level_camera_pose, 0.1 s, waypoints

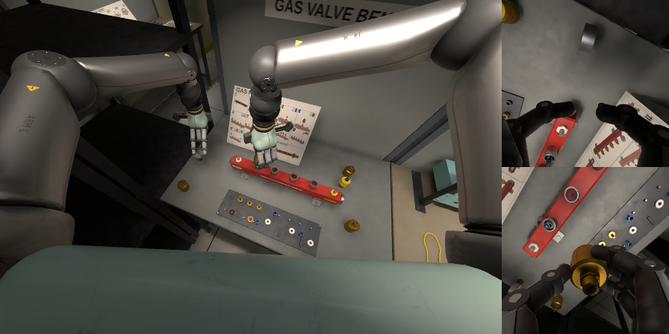R 35 482 352, 0 100 -1, 39 -1 -92, 37, tips 0 -24 143, 23 15 144, 0 30 147, -23 22 146. L -207 573 530, 0 100 1, 5 -1 100, 22, tips 0 21 129, 23 -103 129, 0 -19 131, -23 -102 129. Base. Head 2 57. Camera 752, 0 84 54, 100 0 0
R509621338500600499539499408037t500500500i500500500m500500500r500500500 L448643383500600501505499600022t500500500i500500500m500500500r500500500 B500500500 E500500

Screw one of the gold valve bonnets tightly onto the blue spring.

R502632346499600499539500408023t500525490i500497499m500474492r500486496 L448643383501600500505500600022r500501501 E500498
